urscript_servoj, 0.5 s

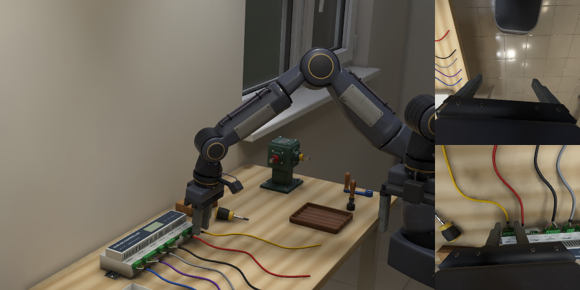R joints 58 32 11 79 -30 52 50, 363 -630 845, 0 -12 -99, 99 11 -1, 29. L joints -45 41 -7 75 -11 78 43, 441 -68 1031, 0 0 -100, 0 100 0, 110. Torso joints 476. Camera 1535 300 1555, -76 -57 -31, -61 79 2
servoj([1.0080, 0.5649, 0.1993, 1.3758, -0.5220, 0.9005, 0.8659]) # right
rq_move(188) # right
servoj([-0.7839, 0.7135, -0.1155, 1.3043, -0.1972, 1.3578, 0.7528]) # left
rq_move(0) # left
set_torso([0.476])

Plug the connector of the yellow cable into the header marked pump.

servoj([1.0120, 0.5596, 0.2021, 1.3829, -0.5185, 0.8921, 0.8640]) # right
rq_move(218) # right
